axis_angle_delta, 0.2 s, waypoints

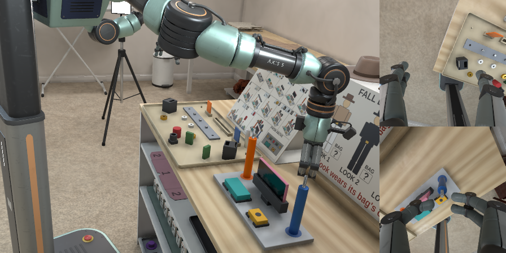R 338 -742 194, 0 -1 -100, -81 -58 0, 28, tips 0 -23 129, 12 22 131, -12 21 130. L 566 183 218, 0 0 -100, 0 -100 0, 126, tips 0 75 145, 12 -74 147, -12 -74 147. Base. Camera -386 -1187 643, 57 71 -41, 80 -60 8

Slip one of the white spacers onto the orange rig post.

right position: 0.1 0.0 0.3; rotation: 0.97 0.04 -0.23 0.2; gripper: 2.8; thumb: 0.0 0.0 0.0; index: 0.0 0.0 0.0; middle: 0.0 0.0 0.0
left position: 0.1 0.0 0.0
base: 0.0 0.0 0.0
